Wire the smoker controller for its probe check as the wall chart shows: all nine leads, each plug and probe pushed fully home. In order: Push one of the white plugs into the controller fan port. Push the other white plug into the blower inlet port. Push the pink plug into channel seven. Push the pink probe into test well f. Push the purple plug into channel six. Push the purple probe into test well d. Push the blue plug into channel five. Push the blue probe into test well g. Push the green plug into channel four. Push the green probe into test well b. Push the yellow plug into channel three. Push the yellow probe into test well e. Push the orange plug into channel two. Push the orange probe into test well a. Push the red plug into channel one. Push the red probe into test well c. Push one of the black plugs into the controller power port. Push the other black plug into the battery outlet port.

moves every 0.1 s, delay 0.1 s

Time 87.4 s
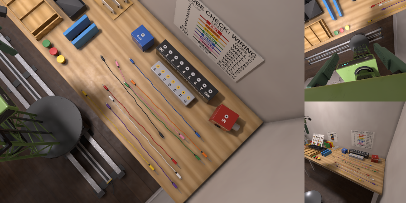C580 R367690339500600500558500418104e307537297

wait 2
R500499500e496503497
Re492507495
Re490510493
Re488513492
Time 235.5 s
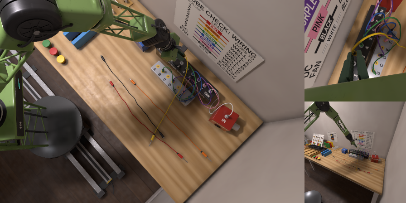C580 R531767347556582488479500402011e428626330

R500519500
R499511500
R499506499
R500503499
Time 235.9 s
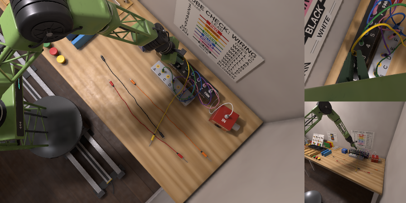C580 R531774347556582488479500402011e430630331

hold
R500500500
hold
hold
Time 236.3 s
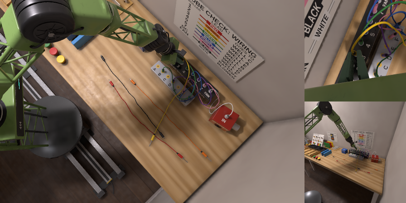C580 R531774347556582488479500402011e430630331

hold
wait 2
R500500500500500499500
R501501500
R501503500
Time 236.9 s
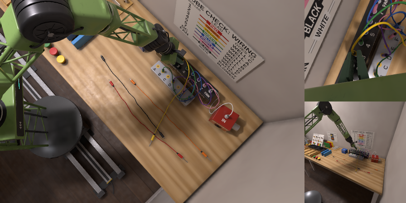C580 R531774347556582488479500402011e430630331

R500506500500500499500
R499508500
R500510501
R500512500
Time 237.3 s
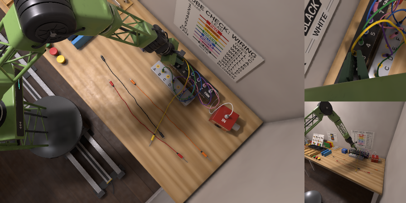C580 R531777347557581488479500402011e432632331

R500513500
R500514500499500500500
R500512500
R500510500
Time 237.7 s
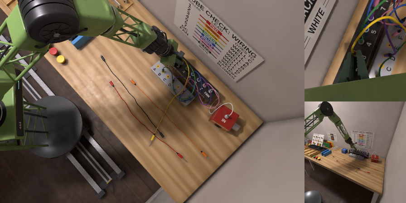C580 R531780347558580487479500402011e433634332

R500508500
hold
R500506500
R500503500
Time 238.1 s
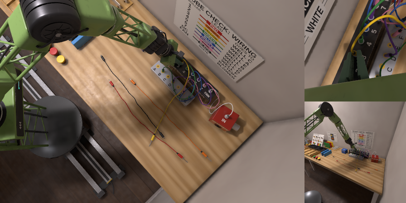C580 R531780347559580487479500402011e433634332

R500501500
R500498500
hold
hold
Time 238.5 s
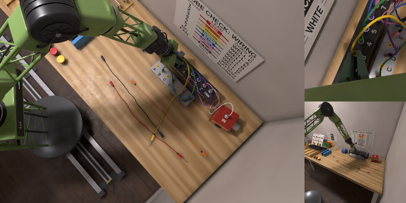C580 R531780347557581487479499402011e433634332

R500498500500500500513
hold
hold
hold
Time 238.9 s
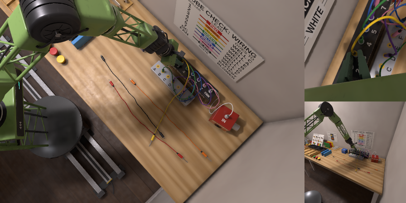C580 R531779347557581487479499402024e433634332

R500500500
R498497500
R495492501
R489483502
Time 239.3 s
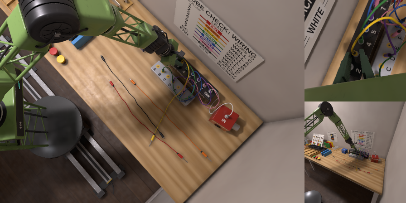C580 R530779347557581487479499402024e432632332

R484473503
R481466504
R480467504
R483473502501499501500
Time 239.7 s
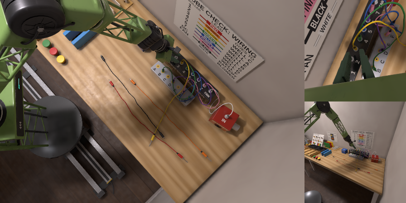C580 R524767348558581487479500402024e422621331

R487480498501498503510
R492489493501497505500
R494495490501495506500
R494498487501494506500
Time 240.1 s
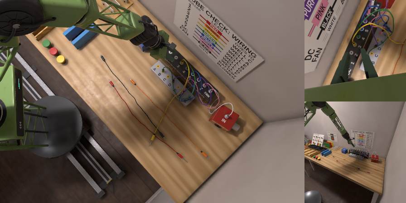C580 R518759347554584490482500402034e418615327

R495499486501494507500
R496500487500495507500
R497501488500495506500
R496501488501495506500
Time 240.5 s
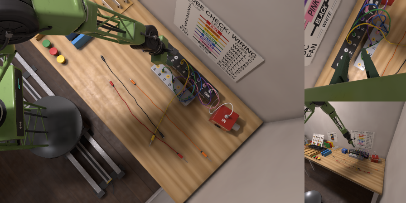C580 R516759341546589495491499400034e418613321

R496500488501495506500
R497501488500495506500
R496501487500494507500
R495500485500493508500
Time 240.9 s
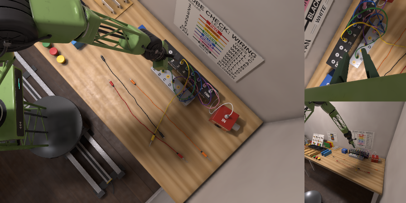C580 R515759336539592499498500400034e419612315

R495500482499492509500
R493501478499491512500
R492501474499489514500
R490500466497485517500
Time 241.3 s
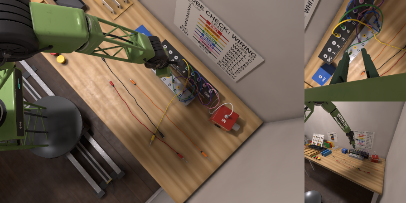C580 R512759328524597502511500401034e421613308

R487500458495482521500
R485501450492479524500
R484501444490477526500
R483501441486476526500
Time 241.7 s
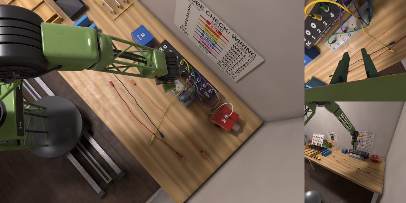C580 R506759308492600496539499408034e428619299

R483501439483476525500
R483506439481476524500
R484514438479475523500
R486525440477475520500
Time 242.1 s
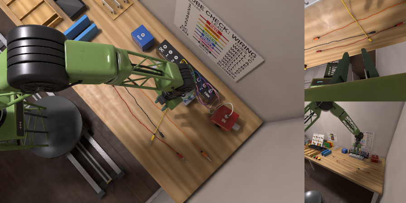C580 R498761283464587466569500427034e438629296

R487531444476477517500
R489535454479481513500
R493536466484485508500
R496534480490490504500
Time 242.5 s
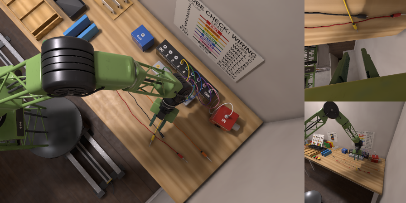C580 R493775261462563433587501451034e448644297

R499531491495495501500
R500525497497498500500
R500517500
R501511501
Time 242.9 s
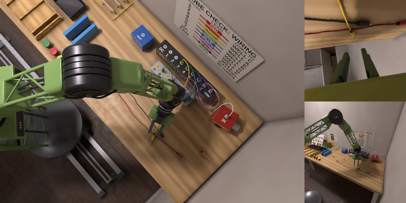C580 R492787257465557426590500457034e453653298

R501506500
hold
hold
hold
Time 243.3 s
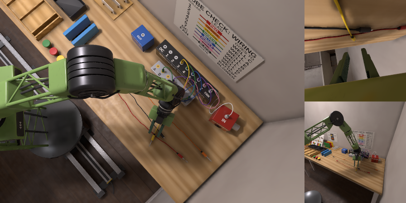C580 R492789257465557426590499457034e454654298

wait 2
R499502498500500500488
R499505496
R498511492
R497516490501499500500
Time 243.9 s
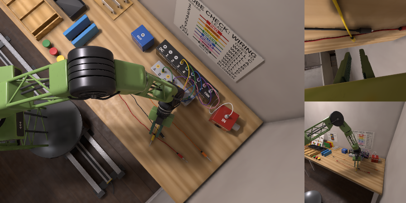C580 R492791255465557426590499457022e455656297

R496519491
R498518494
R499514497
R499510499
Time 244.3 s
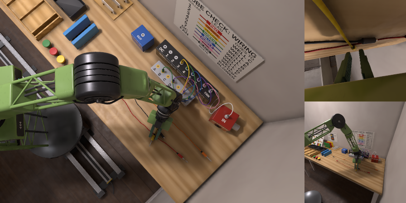C580 R491799252466558426591500458022e457661295

R499506500
R500503500500500500478
R500501499
R500501499
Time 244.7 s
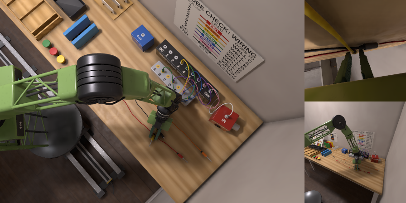C580 R490800252466558426591500458012e458662295

R500501499
hold
hold
hold
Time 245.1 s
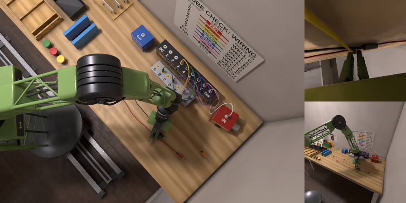C580 R490800252466558426591500458011e458662295

hold
R500497500
R500492500
R501479501
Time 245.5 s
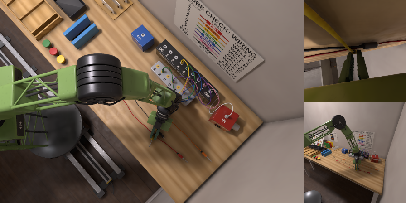C580 R490799252466558426591500458011e457661295

R504467503502500500500
R513458509505502498500
R523456516509503496500
R536456526514504493500
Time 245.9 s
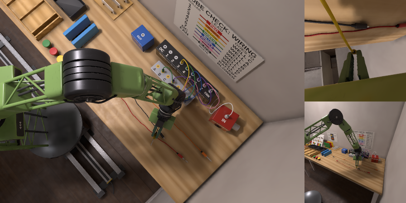C580 R496782256466564431590500456011e451648295

R546456534518505491500
R552460538520506489500
R554468538521506488500
R553480538521506488500
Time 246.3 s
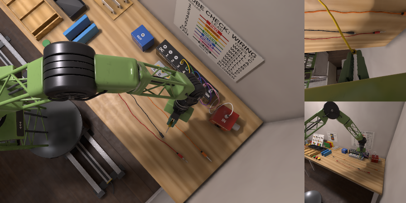C580 R517765272473585455586500449011e445639294

R552491539521506487500
R549499539520506486500
R542501538520506486500
R532502538520506485500
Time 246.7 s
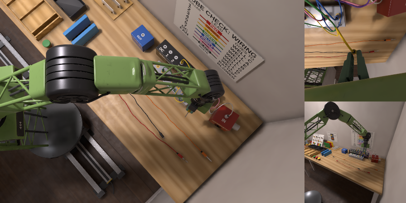C580 R538763288488598483581500441011e447642292

R522502537520506485500
R509500536520506485500
R498500534519506485500
R486500529516506486500
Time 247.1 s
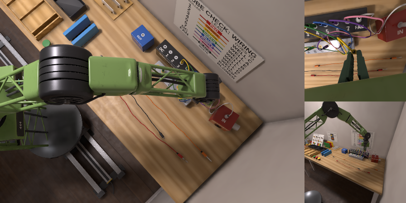C580 R543763303509599511575500434011e442635291

R478500524514505487500
R476501520512504489500
R478501516510503492500
R481501514508503493500
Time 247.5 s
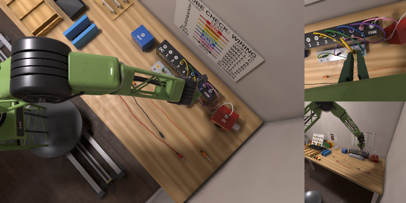C580 R534763313527593527571500430011e434624291

R482501513507503493500
R484501511506502494500
R486502510506502495500
R489506508505502496500
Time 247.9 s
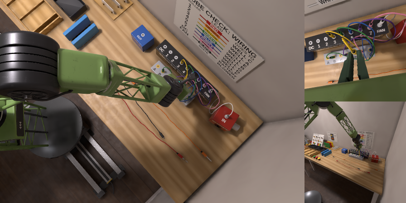C580 R527763318536587534568500427011e430620291

R492513506503501497500
R496522503
R499527501501500499500
R500527500
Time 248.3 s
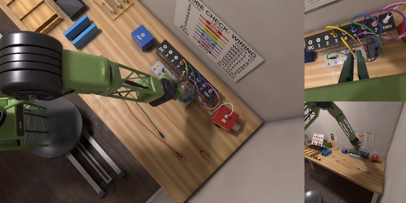C580 R525771319539584537568500426011e433624292

R500522500
R500516500
R499508500
R499504500
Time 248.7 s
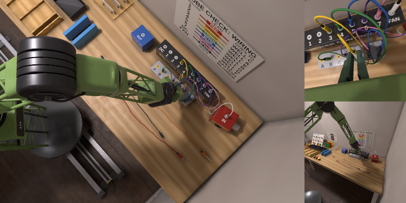C580 R525778319540584537568500426011e437628292

hold
hold
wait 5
R501500500
hold
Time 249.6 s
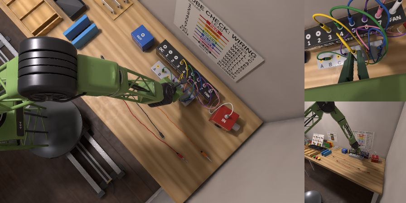C580 R525779319540584537568500426011e437629292

R501500500
R501500501
R501502501
R500504500
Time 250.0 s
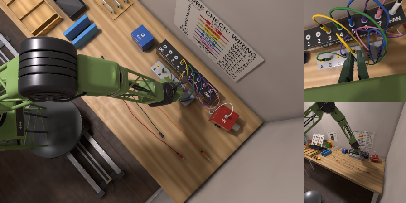C580 R526779319540584537568500426011e438629292

R500506499
R500508500500500499500
R500511500
R500512500
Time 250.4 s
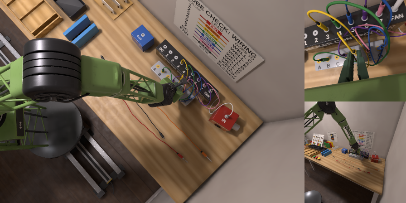C580 R526783319540584537568500427011e440631292

R500513500
R500514500
R500517500
R500517500
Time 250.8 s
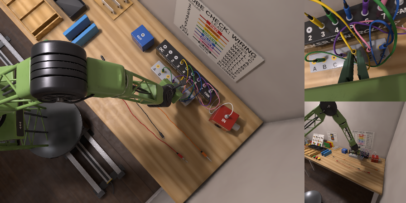C580 R526787319541583537568500426011e442634292

R500518500
R500514500
R500508500
hold
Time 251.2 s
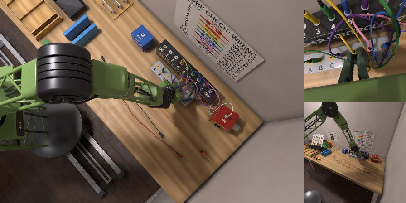C580 R526790319541583537568500427011e444637292

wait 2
R500506501
R500503501
R500501500
R500499500
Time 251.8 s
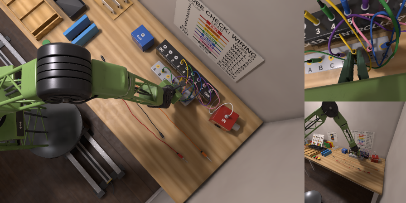C580 R525790319541584537568500426011e443637292

hold
hold
R500498500500500500513
hold
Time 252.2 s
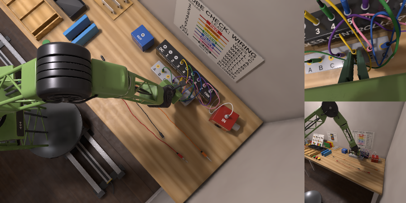C580 R526790319540584537568500426012e443636292

R500499500
hold
R500499500
R498495499
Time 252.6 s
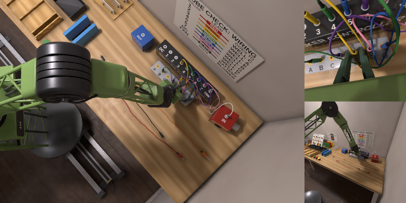C580 R526790319540584537568500426024e443636292

R495487495
R491477491
R488468489
R486463488
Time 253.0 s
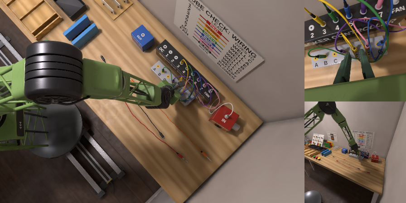C580 R522780316540584537568500426024e437628290

R487462488499501501500
R487463490499502502500
R489471495498504503510
R490483499496505504500
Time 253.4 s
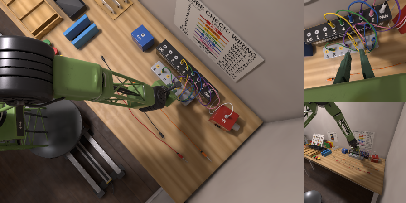C580 R517765312540585534565500424027e426616288

R491493502495506506500
R492498502496507506500
R492500501496508506500
R492501502496507506500
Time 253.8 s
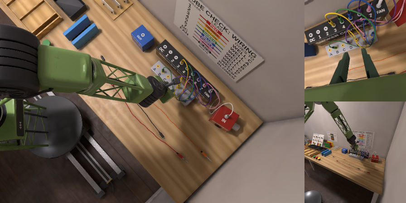C580 R513763312535590525557500418034e423612292

R493501502496507506500
R492500502496507506500
R492500502496507506500
R492501502496508506500
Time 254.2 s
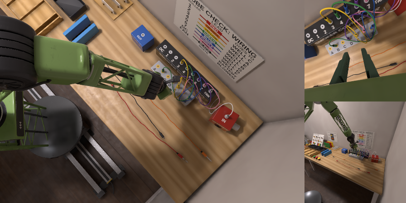C580 R509763314529594516549500413034e421612296

R491501502496509508500
R489500503496510509500
R486500504496512511500
R484500504495514514500
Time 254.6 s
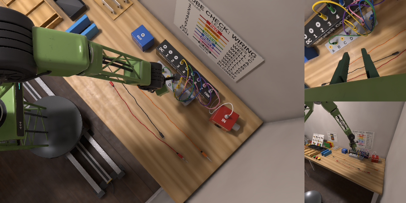C580 R505763315518598507535500406034e421612300

R480501505495518517500
R476501507495522521500
R472501508497524524500
R471501509499526526500
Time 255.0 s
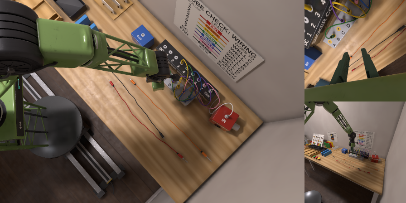C580 R495763318490599499504500400034e424615305

R469500509502526527500
R469500510505527527500
R469502511508527527500
R470505512511527526500
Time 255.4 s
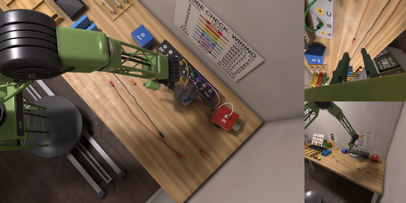C580 R481764322455588516465499406034e432623301

R471513511513526524500
R473522511515526522500
R478530509514522518500
R484534507511516513500
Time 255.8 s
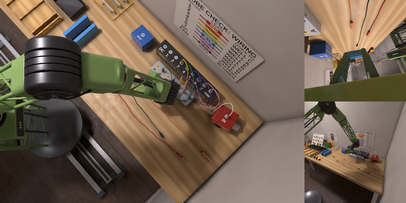C580 R470772326442565549435499424034e442635291

R490534505507510507500
R496531502504505503500
R499525500502502501500
R500519500
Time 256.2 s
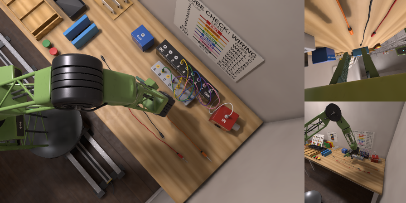C580 R467785327443558559428500431034e450646288

R500512500
R500506500
hold
R500500500
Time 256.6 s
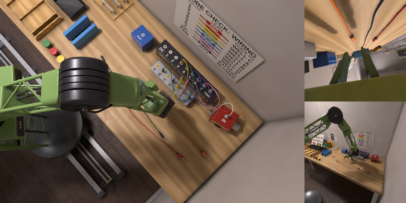C580 R467789327443558559428500431034e452649288

hold
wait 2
R499502502500500500488
R497506504
R494513507
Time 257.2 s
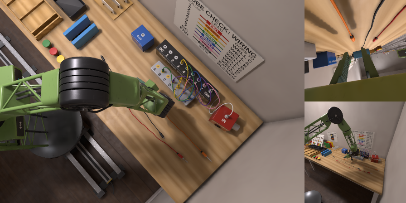C580 R467790328443558559428500431024e452650289

R492518508
R493520507
R496519504
R498516502
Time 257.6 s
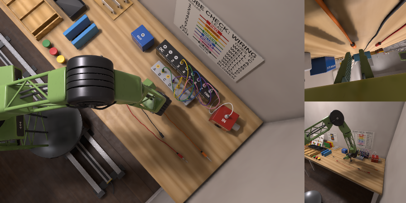C580 R464798331443557559428500431022e455655291

R499512501
R500507500
R500503500500501500478
hold
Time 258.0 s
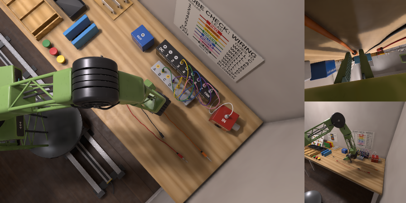C580 R464801331444557559427500431021e456658291

R499502500500500500500
hold
hold
hold
